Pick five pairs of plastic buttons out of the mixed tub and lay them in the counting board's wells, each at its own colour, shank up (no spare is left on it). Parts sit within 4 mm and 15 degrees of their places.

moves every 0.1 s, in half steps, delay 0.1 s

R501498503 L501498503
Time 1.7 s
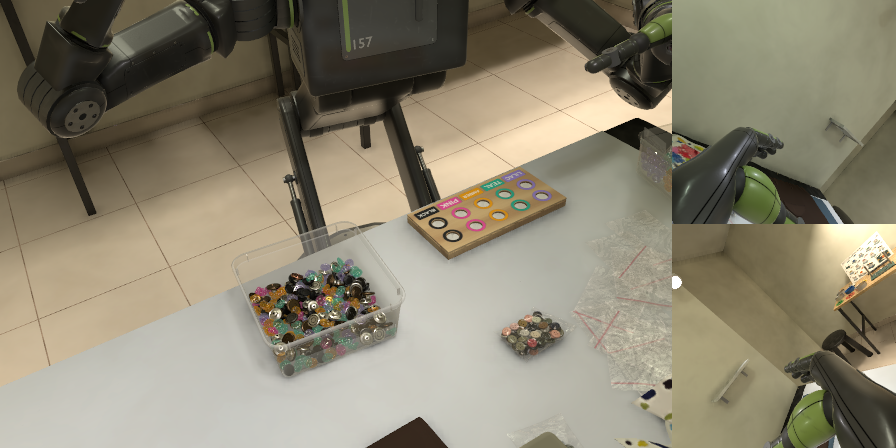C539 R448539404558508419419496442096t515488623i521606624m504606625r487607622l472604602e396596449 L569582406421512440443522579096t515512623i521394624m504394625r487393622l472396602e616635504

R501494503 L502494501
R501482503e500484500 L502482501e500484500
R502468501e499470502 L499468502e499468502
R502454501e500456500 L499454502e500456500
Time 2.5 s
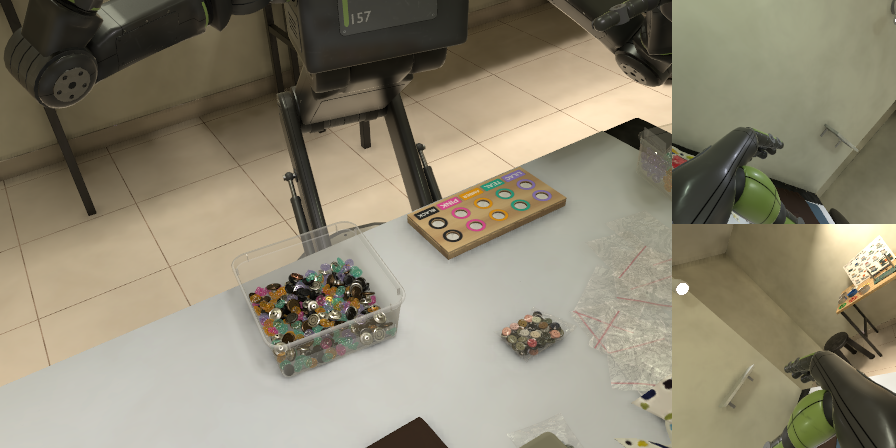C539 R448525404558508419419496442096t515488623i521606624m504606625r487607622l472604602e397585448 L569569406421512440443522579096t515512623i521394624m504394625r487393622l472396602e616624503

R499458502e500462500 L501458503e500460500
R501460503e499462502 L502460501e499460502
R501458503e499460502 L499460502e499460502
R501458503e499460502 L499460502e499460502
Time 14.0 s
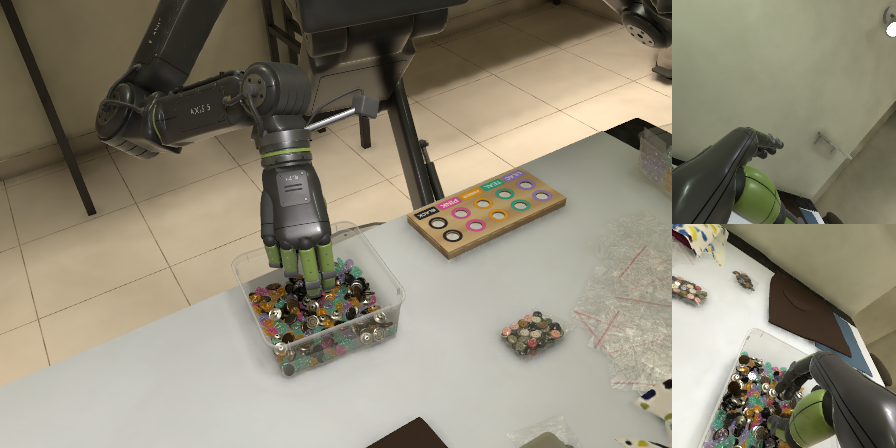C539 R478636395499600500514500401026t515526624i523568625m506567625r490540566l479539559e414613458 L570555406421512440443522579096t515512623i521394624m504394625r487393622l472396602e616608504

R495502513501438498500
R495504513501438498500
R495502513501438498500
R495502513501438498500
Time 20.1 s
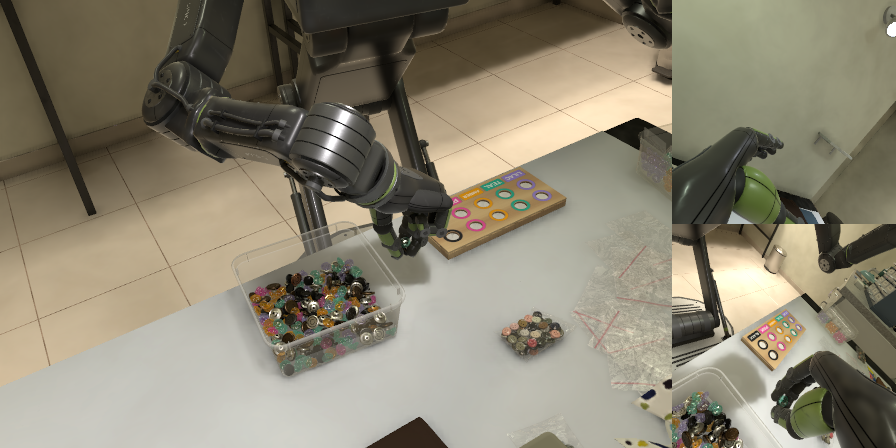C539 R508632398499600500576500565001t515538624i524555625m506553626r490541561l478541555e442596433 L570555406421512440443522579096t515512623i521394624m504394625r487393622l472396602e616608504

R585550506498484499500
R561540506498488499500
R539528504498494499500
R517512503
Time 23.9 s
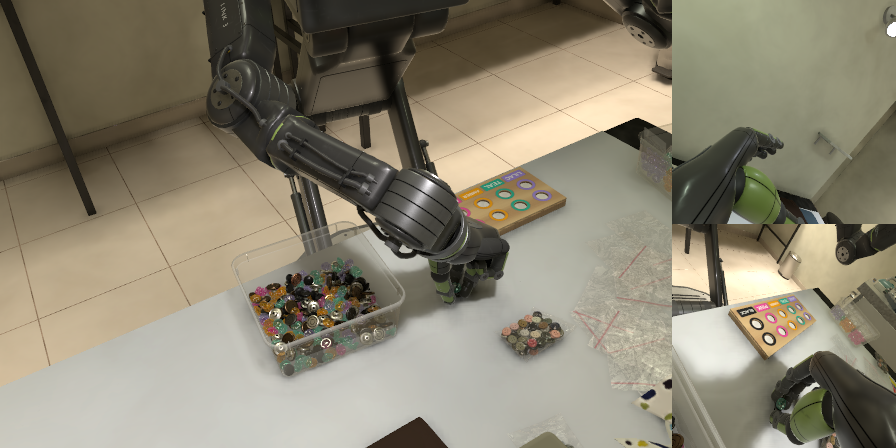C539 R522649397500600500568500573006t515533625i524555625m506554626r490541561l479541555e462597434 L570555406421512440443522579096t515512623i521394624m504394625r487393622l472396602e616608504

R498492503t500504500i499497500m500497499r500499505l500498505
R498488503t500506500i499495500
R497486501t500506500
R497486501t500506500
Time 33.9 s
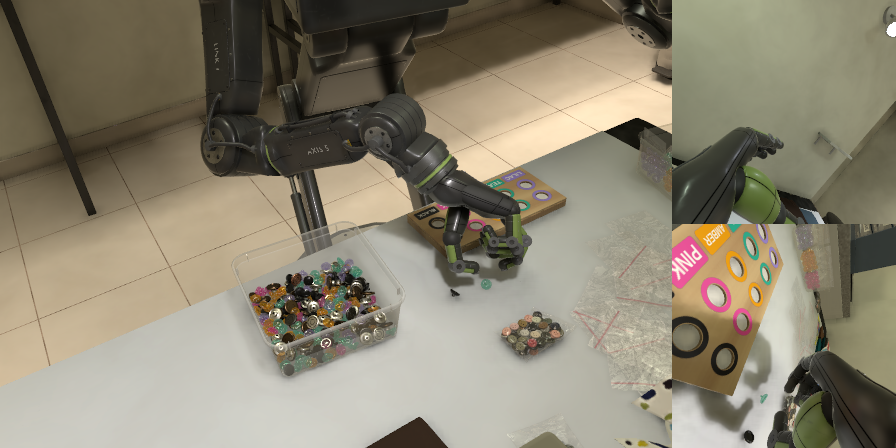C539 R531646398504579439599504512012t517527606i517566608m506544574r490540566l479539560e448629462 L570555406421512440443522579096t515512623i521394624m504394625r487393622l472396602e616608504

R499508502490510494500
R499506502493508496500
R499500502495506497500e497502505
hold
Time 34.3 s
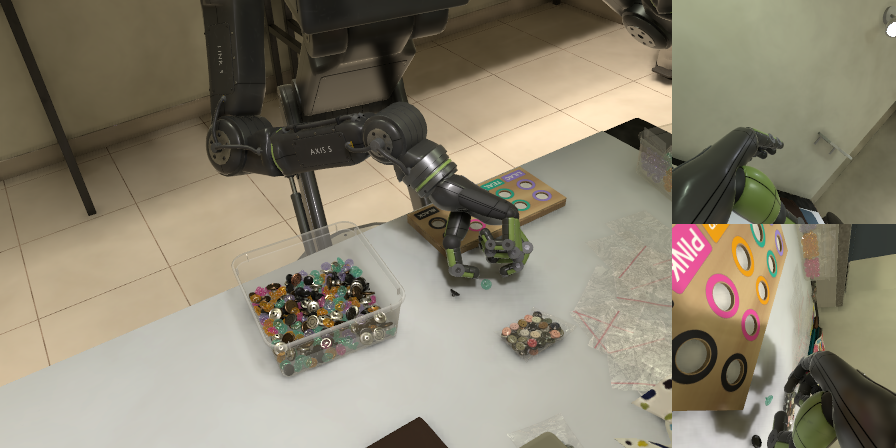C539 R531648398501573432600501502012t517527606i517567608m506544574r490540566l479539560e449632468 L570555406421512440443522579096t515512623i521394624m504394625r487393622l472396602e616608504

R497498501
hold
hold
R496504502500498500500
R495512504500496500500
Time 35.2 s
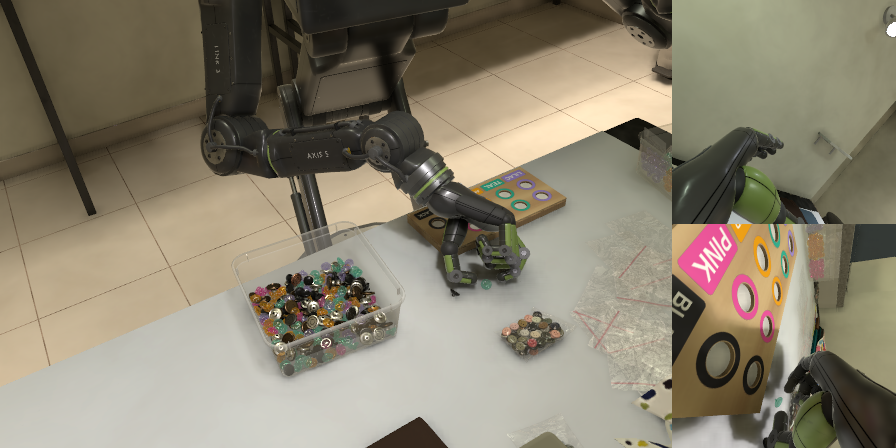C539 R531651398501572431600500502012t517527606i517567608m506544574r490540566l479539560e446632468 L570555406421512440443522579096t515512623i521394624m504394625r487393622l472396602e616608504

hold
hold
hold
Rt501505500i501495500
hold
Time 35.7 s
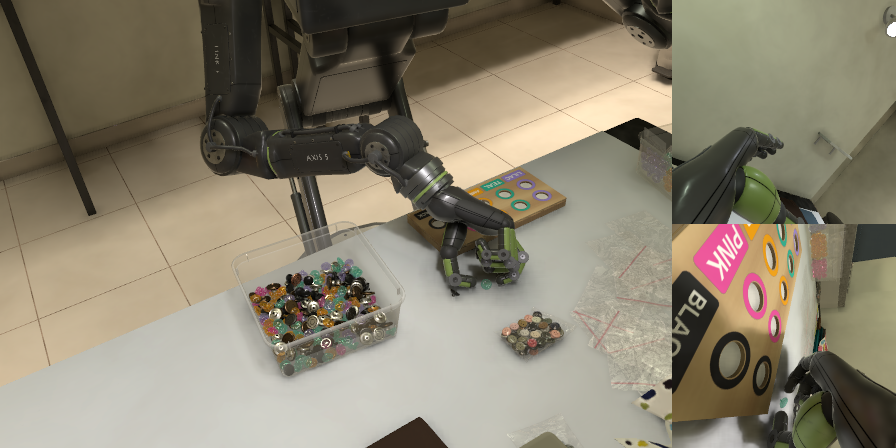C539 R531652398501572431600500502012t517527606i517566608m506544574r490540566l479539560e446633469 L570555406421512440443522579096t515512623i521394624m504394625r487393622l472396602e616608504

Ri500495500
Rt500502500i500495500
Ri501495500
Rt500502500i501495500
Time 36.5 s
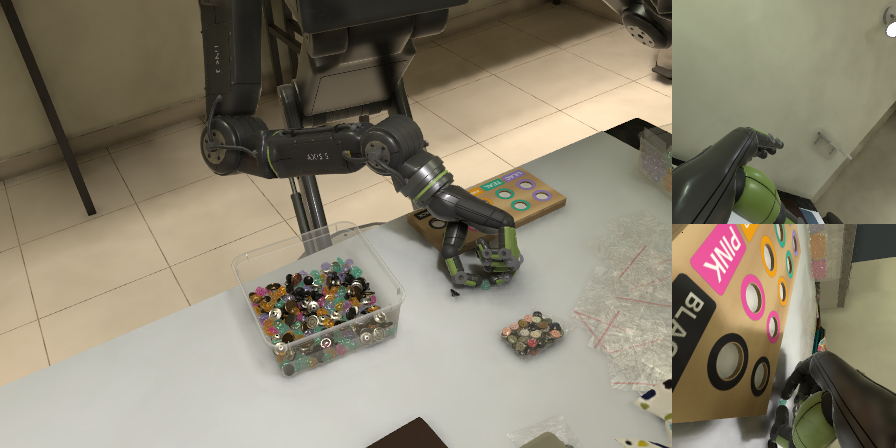C539 R531652398502572431600500502001t517534607i519557609m506543574r490540566l479539560e446632469 L570555406421512440443522579096t515512623i521394624m504394625r487393622l472396602e616608504

Ri501497497l501500497
Rt501504498i501495498m500500497r500500497
R499500502i501495499m500500497r500500497l501500498
Ri501495498m500500497r500500497l500500498
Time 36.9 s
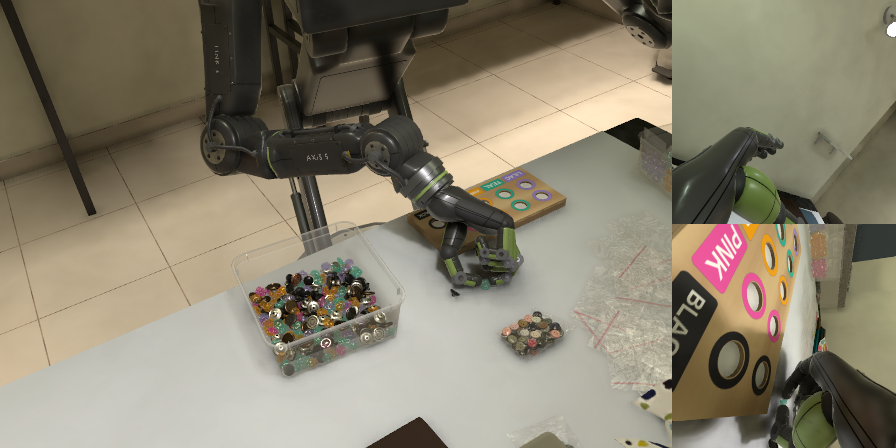C539 R531652398501572431600500502001t518534606i519557608m506544571r490540563l479539557e446632469 L570555406421512440443522579096t515512623i521394624m504394625r487393622l472396602e616608504

Rm500500497r500500497l500500498
Rt500504498m500500497l500501498
Rm500500497r500501498l500501498
Rm500501498
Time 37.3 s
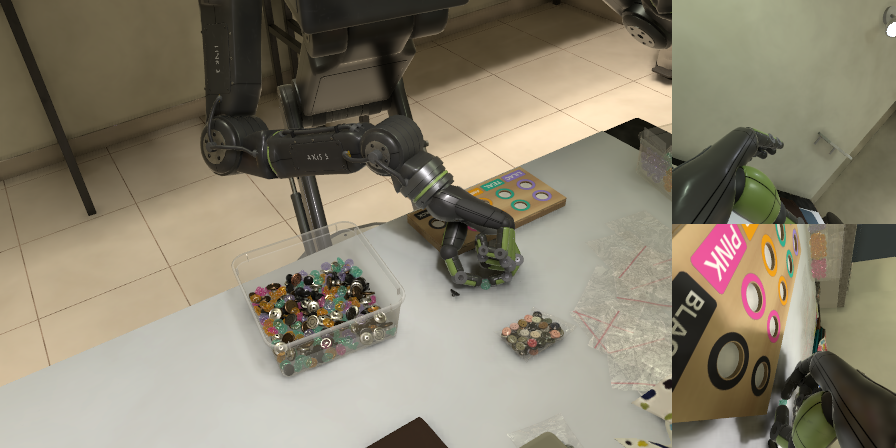C539 R531652398501572431600500502001t518534606i519557608m506544567r490540560l479540554e446632469 L570555406421512440443522579096t515512623i521394624m504394625r487393622l472396602e616608504

hold
R497496501m500501499r499501499l500501499
R496492502
R497484501503500499500r500501499
R500480500514508496500t500502499i500496498m500499501r500501500l500500501
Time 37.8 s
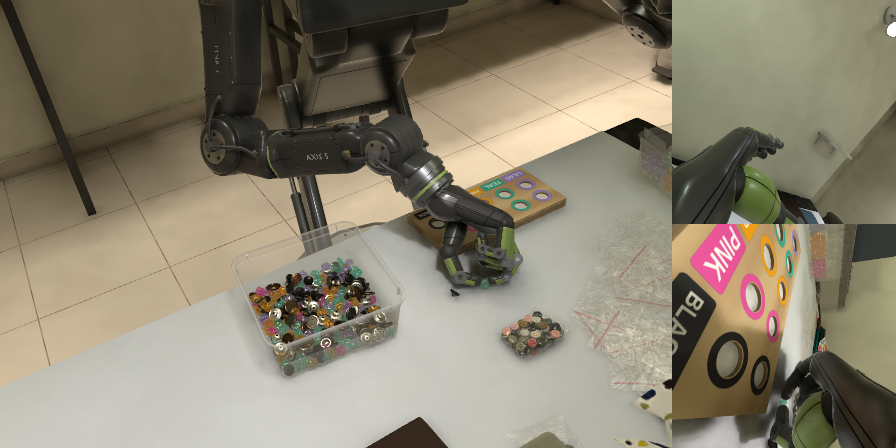C539 R531652398501572431600500502002t518534606i519557608m506545565r490541558l478541552e446632468 L570555406421512440443522579096t515512623i521394624m504394625r487393622l472396602e616608504

R498482499532518493500m500499502r500500501e523488476
R498484499546526492500m500499502r500500502l501499502e521480461
R497486498552530491500m500500502e515472451
R497486498553532489500e511468451
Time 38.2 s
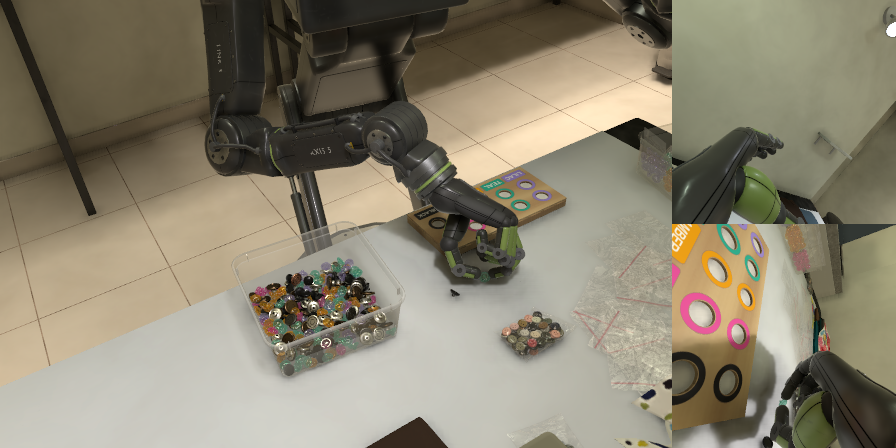C539 R531649399498583444600497493001t518534606i518556608m506544566r490542559l478541553e449630463 L570555406421512440443522579096t515512623i521394624m504394625r487393622l472396602e616608504

R496486500553532489500e511468458
R496488500550528490500e511472465
R496490500545524491500e507474469
R498490499532518493500e506482478
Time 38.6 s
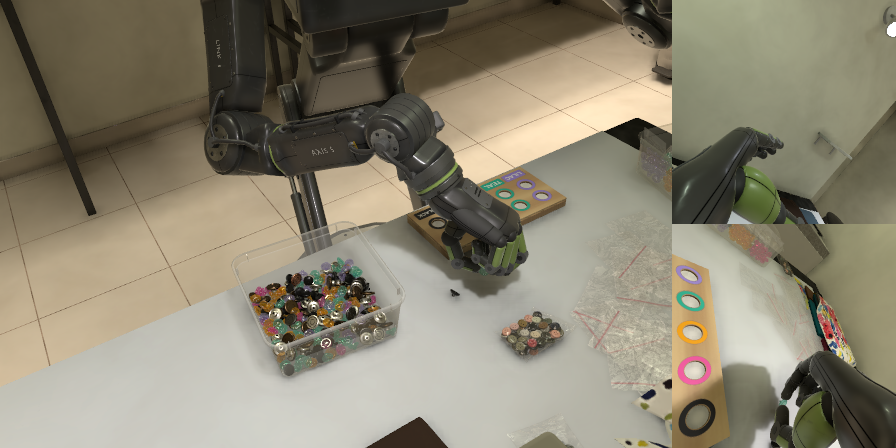C539 R530648400497598481595497468001t518534606i518556608m506544567r490542560l479540554e451624454 L570555406421512440443522579096t515512623i521394624m504394625r487393622l472396602e616608504

R498494499515510497500
hold
hold
R508494518496496491500
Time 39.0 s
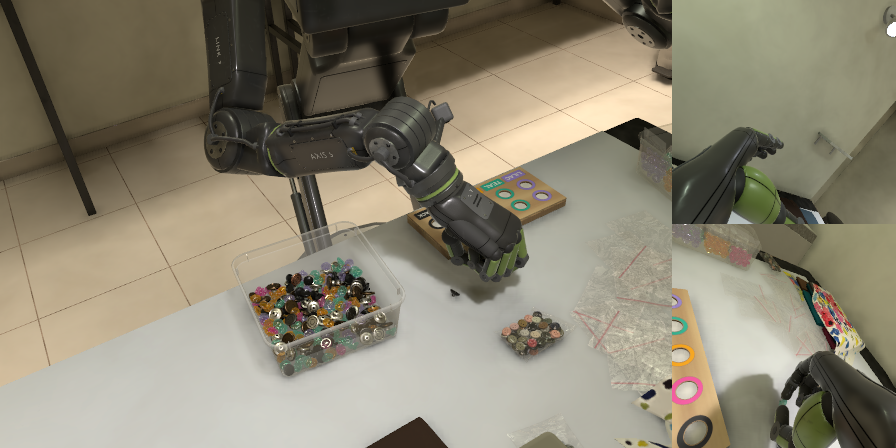C539 R530647400500600501591501458001t518534606i518556608m506544567r490542560l479540554e452621452 L570555406421512440443522579096t515512623i521394624m504394625r487393622l472396602e616608504

R519490539492490482500
R530488564493484473500
R539488583497480466500
R540494593508478470500
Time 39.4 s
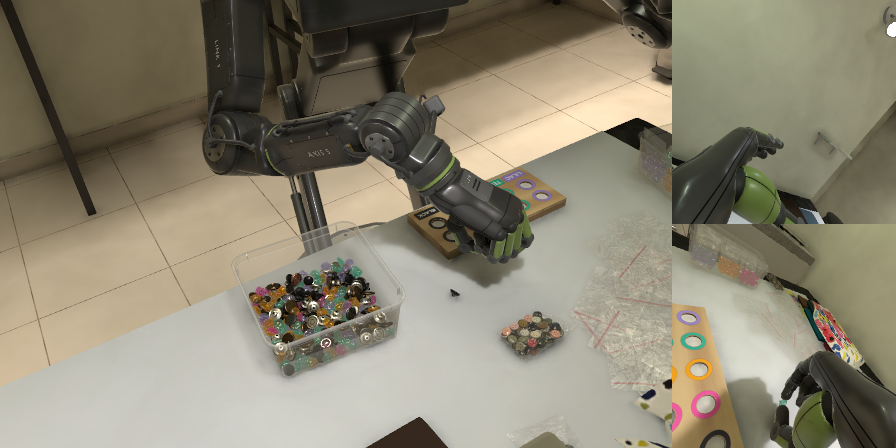C539 R534645405509600497592491462001t518534606i518556608m506544567r490542560l479540554e450625457 L570555406421512440443522579096t515512623i521394624m504394625r487393622l472396602e616608504

R538498597521474480500
R533500594531474490500e502498497
R527504588537476503500e508488479
R518506576542480515500e517476464
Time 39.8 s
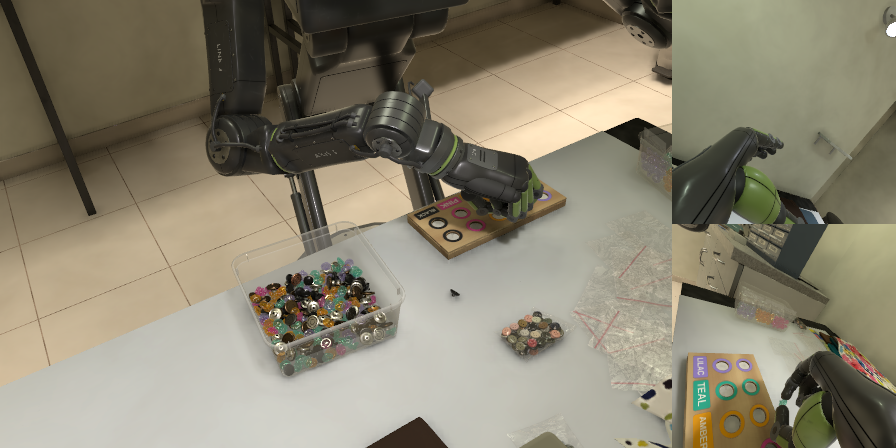C539 R545644429527595513595476478001t518534606i518556608m506544567r490542560l479540554e449629463 L570555406421512440443522579096t515512623i521394624m504394625r487393622l472396602e616608504

R513508565543484525500e523468453
R506506545534490525500e518468457
R502504529524494519500e518478473
R499500513513496510500
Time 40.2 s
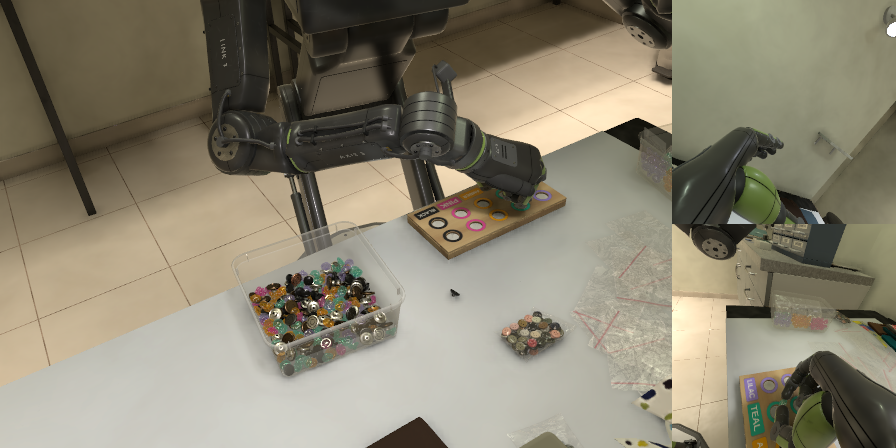C539 R548646444511590543599495485001t518534606i518556608m506544567r490542560l479540554e453624454 L570555406421512440443522579096t515512623i521394624m504394625r487393622l472396602e616608504

hold
hold
R497498501
hold
R497502501
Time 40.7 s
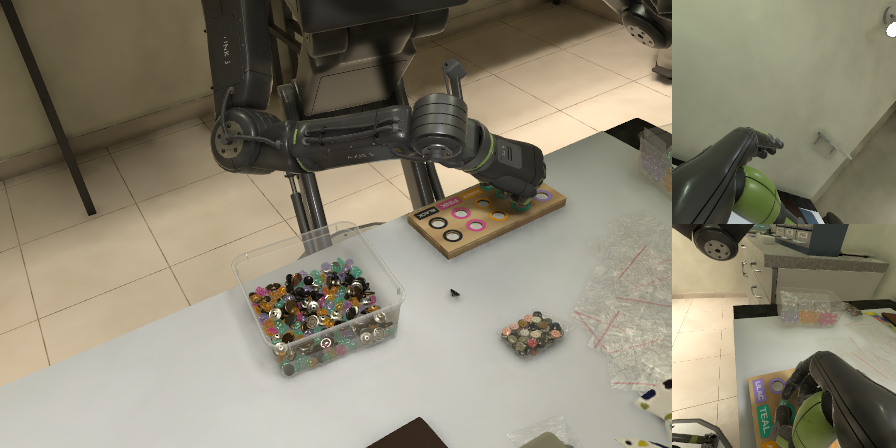C539 R548646446506587548599500487001t518534606i518556608m506544567r490542560l479540554e455622453 L570555406421512440443522579096t515512623i521394624m504394625r487393622l472396602e616608504

R497506498
R495510497
R493512496
R494512499
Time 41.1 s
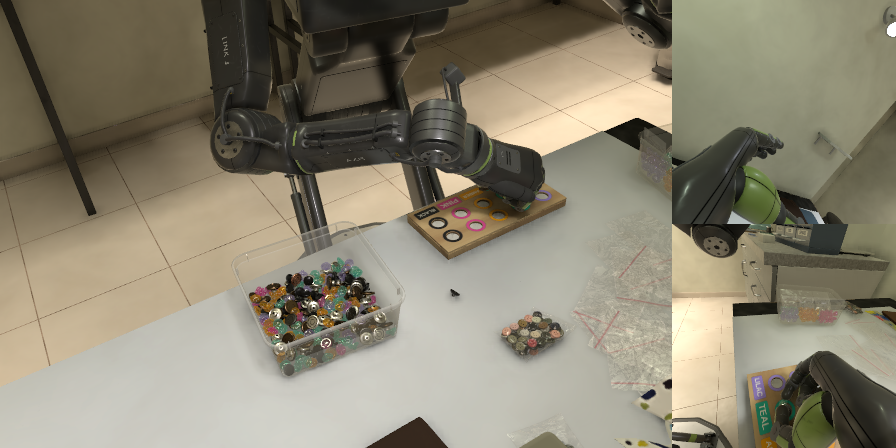C539 R547648445506587548599500487001t518534607i518556608m506544567r490542560l479540554e454623453 L570555406421512440443522579096t515512623i521394624m504394625r487393622l472396602e616608504

R497508501
R499504502
hold
R497500501
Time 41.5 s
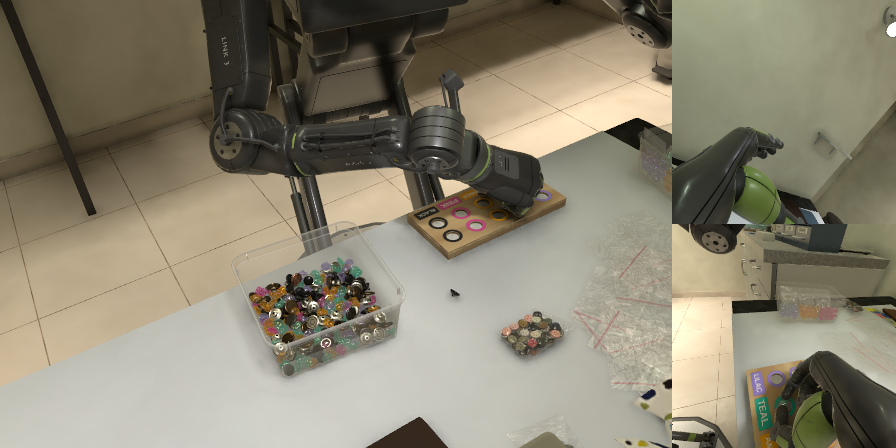C539 R547650445506587548599500487001t518534606i519556608m506544567r490542560l479540554e454623454 L570555406421512440443522579096t515512623i521394624m504394625r487393622l472396602e616608504

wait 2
Rt500501499i501498499
Rt499500500i500500501
Rt500498500i500502500
Rt500495500i499505500
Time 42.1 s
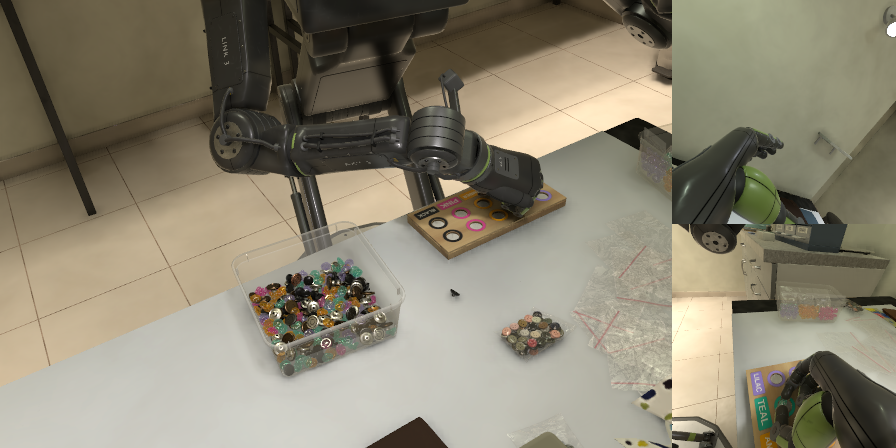C539 R547650445506587548599500487001t518534606i519556608m506544567r490542560l479540554e454623454 L570555406421512440443522579096t515512623i521394624m504394625r487393622l472396602e616608504

Rt500493500i499509499m500500502r500499502l500500501
Rt500494501i499509500r500498503l500500502
Rt499495500i498507500m500500505r500499504l500500503
Rt499497501r500499503
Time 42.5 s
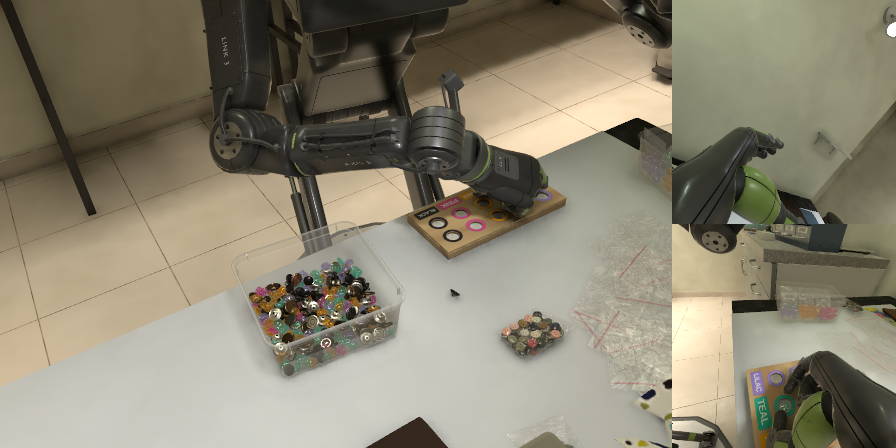C539 R547650445506587548599500487012t518527606i518565607m506544569r490540562l479540556e454623454 L570555406421512440443522579096t515512623i521394624m504394625r487393622l472396602e616608504

Rt499501500i500499500m500500504r500500503l500499503
Rt500507498i501494498m500499500r500501500l500499501
Rt501513496i502488496m500500497r500501498l500500498
Rt501514495i502488495m500500497r500500497
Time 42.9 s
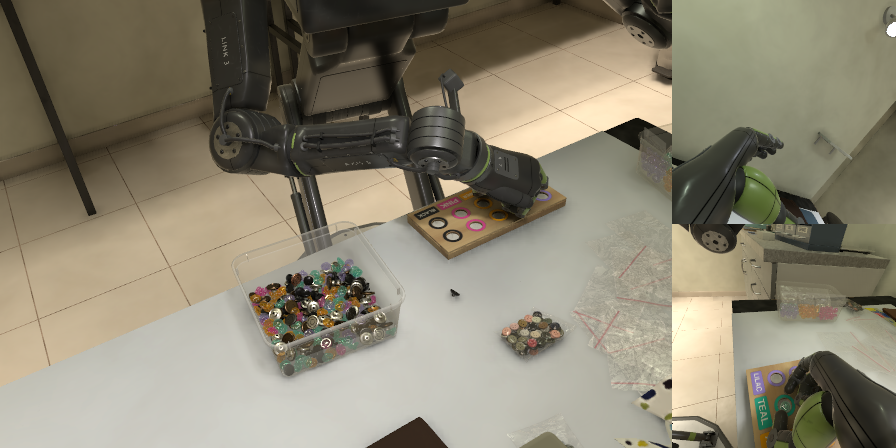C539 R547650445506587548599501487008t518530605i518563606m506543573r490541565l479539559e454623454 L570555406421512440443522579096t515512623i521394624m504394625r487393622l472396602e616608504

Rt501508498i501493498m500500497r500500497l501501497
R499496502t499492502i498509504m500499503r500500502l500500502
R499492502t499487505r500500502l500500502
R499486502t499490504i498511505m500501503
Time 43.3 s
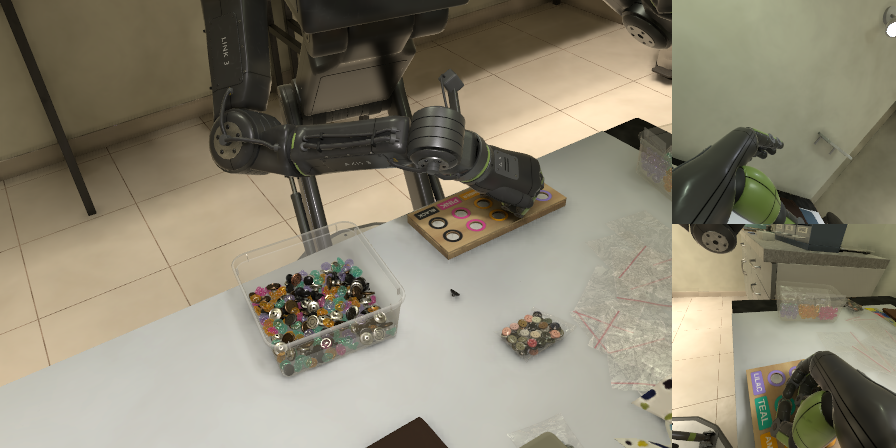C539 R547650445506587548599500487000t518538603i519556604m507543570r490541562l479540556e454623454 L570555406421512440443522579096t515512623i521394624m504394625r487393622l472396602e616608504

R497480501489496498500t500497501i500503501m500501502r500500502l500500501
R495476501472486500500
R491476504460480502500t500501500
R491476504456478500500i500499500l500499501
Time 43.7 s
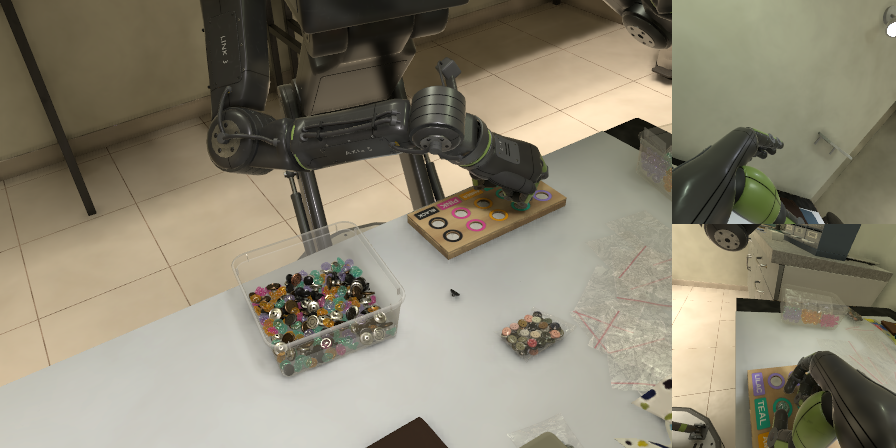C539 R546646444503593536600499494010t518529606i518565608m507543574r490540566l478540559e454622452 L570555406421512440443522579096t515512623i521394624m504394625r487393622l472396602e616608504

R491476504454478499500
R491476504456478500500
R491482504465482500500l501500500
hold
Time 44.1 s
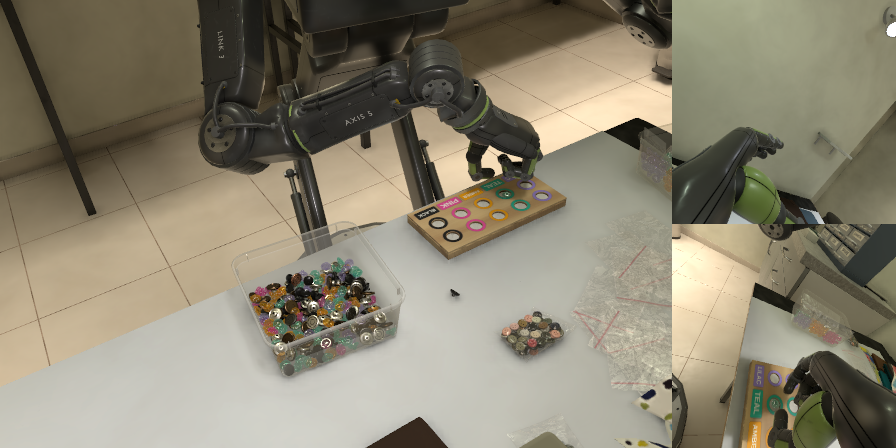C539 R545642444500600507600499508010t518529607i518565608m507543574r490540566l478539559e452618448 L570555406421512440443522579096t515512623i521394624m504394625r487393622l472396602e616608504

hold
hold
R495498485495508492500t500498500i500502500
R487500467490520485500
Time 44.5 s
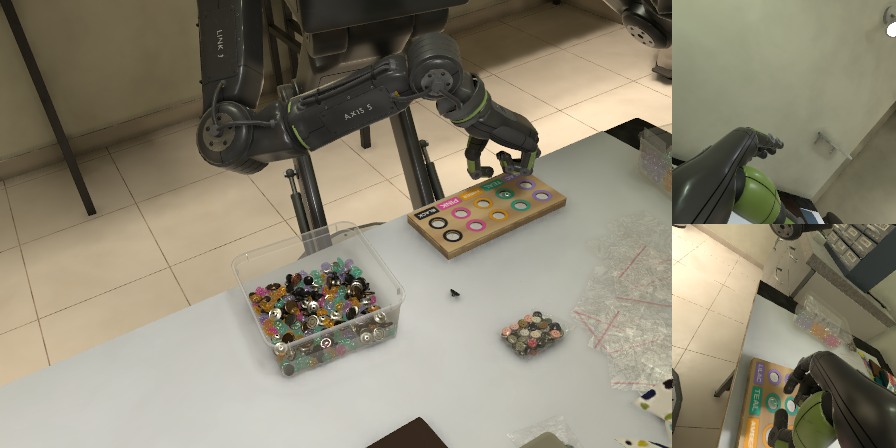C539 R545641443500600500599500511009t517529606i518565608m507543574r490541566l479539559e452617448 L570555406421512440443522579096t515512623i521394624m504394625r487393622l472396602e616608504

R477504445486532476500
R470504424484544472500
R460506409488552477500
R454506401495556485500
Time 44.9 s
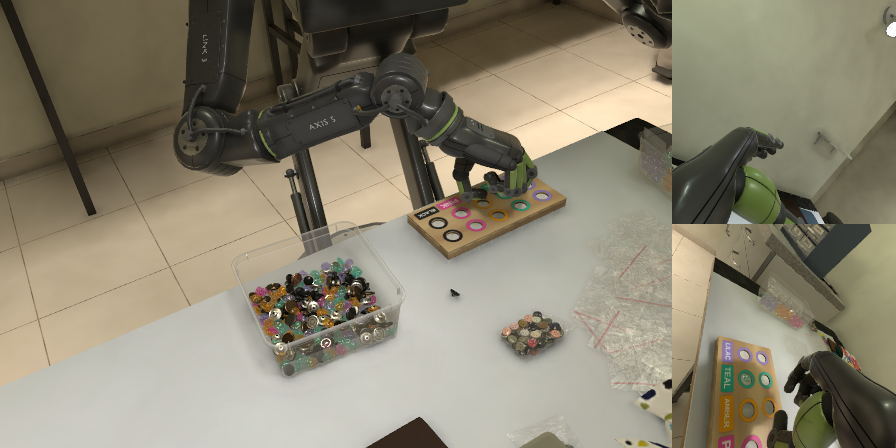C539 R540642429515598487597483485012t517528606i518567608m507543574r490541566l479539559e441621453 L569555406421512440443522579096t515512623i521394624m504394625r487393622l472396602e616608504

R448508400502556492500
R443510404511554502500
R443512415519550511500
R448516427527544518500
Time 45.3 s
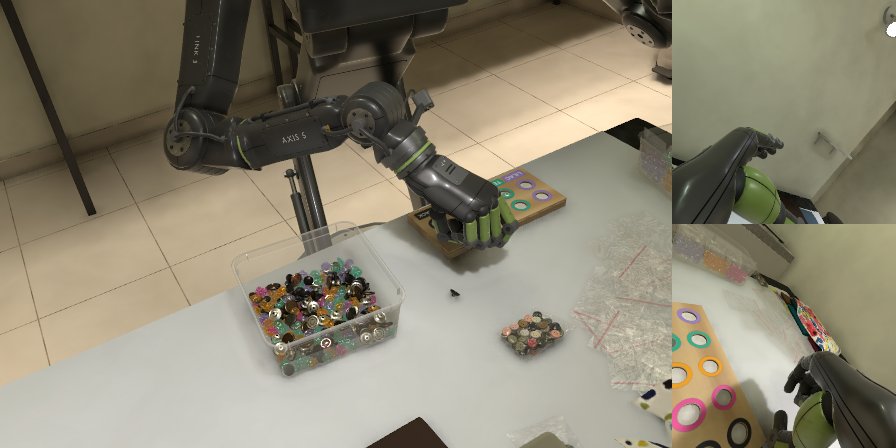C539 R529644410513598485585481451012t517528606i518567608m507543574r490541566l479539559e436623457 L570555406421512440443522579096t515512623i521394624m504394625r487393622l472396602e616608504

R462520450523532516500
R478520471514518511500
R490510489506508506500
hold
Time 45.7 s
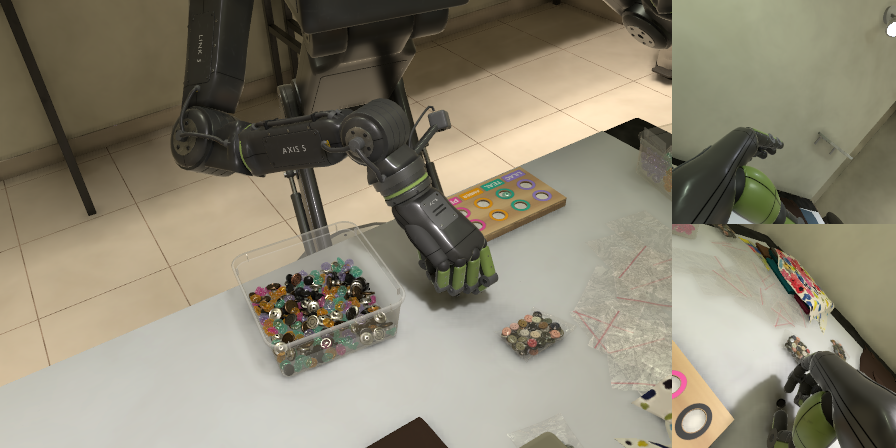C539 R520649398500600500571500430012t517528606i518567608m507543574r490541566l479539559e440621453 L570555406421512440443522579096t515512623i521394624m504394625r487393622l472396602e616608504

hold
R499498502
R499500502500496500500
R498506499500486500500
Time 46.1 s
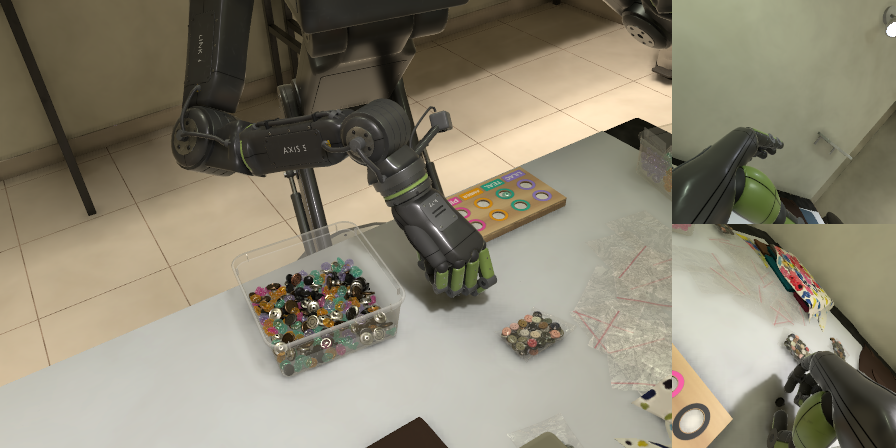C539 R520649398500600500570500429012t517528606i518567608m507543574r490541566l479539559e441621453 L570555406421512440443522579096t515512623i521394624m504394625r487393622l472396602e616608504

R499510497498476499500
R499512497500476500500
R501514498500480500500
R501510498
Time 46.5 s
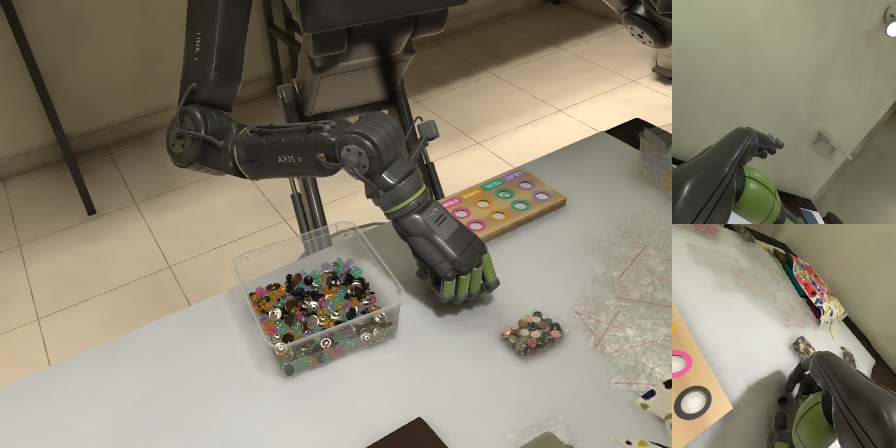C539 R520652397499600500581500441012t517528606i518567608m507543574r490541566l479539559e439619451 L570555406421512440443522579096t515512623i521394624m504394625r487393622l472396602e616608504

R500506500500496500500
hold
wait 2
R500500500t500505500i500495500
hold
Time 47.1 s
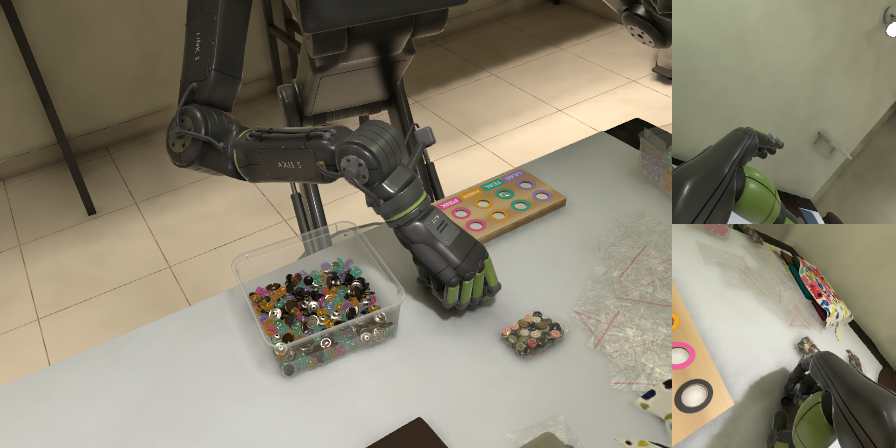C539 R520653397499600500583501444012t517528606i518566608m507543574r490541566l479539559e439619451 L570555406421512440443522579096t515512623i521394624m504394625r487393622l472396602e616608504

R497500501i500495500
Ri500495500
Rt500501500i501495500
Rt500502500i501495501
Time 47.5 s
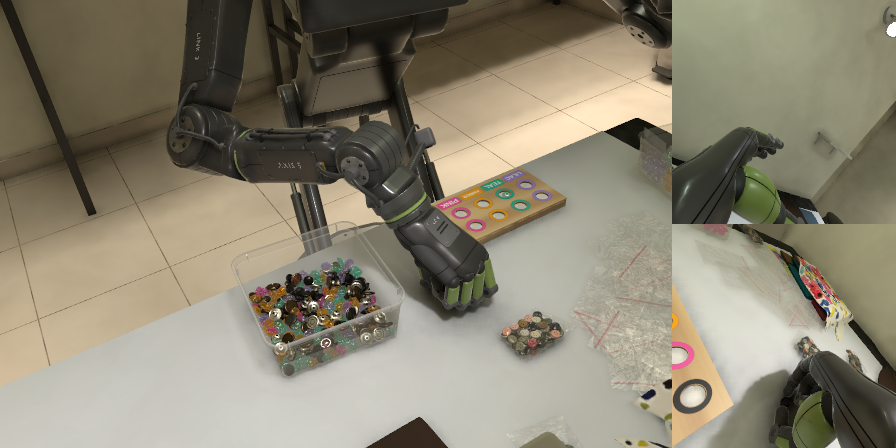C539 R520654397500600500583500444004t517533607i518560608m507543574r490541566l479539559e440619451 L570555406421512440443522579096t515512623i521394624m504394625r487393622l472396602e616608504

Rt500499500i500500501
Rt500501499i500499499m500500499r500500499l500500499
Rt500503498i500498498m500500497r500500497l500500497
hold
